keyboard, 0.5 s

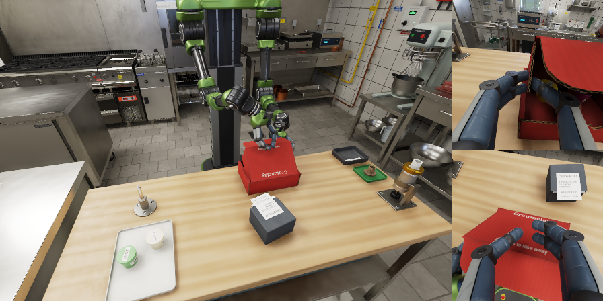R 172 481 703, 32 79 -52, -85 0 -53, 14, tips 0 -16 145, 12 15 146, -12 14 146. L 277 563 767, 22 17 -96, -97 0 -23, 0, tips 0 10 145, 12 -5 145, -12 -7 144. Base. Camera 672, -1 58 81, 100 1 0

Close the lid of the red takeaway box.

R> f14 w9 i1 j1 L> thumb 0 1 0 middle 0 1 -1
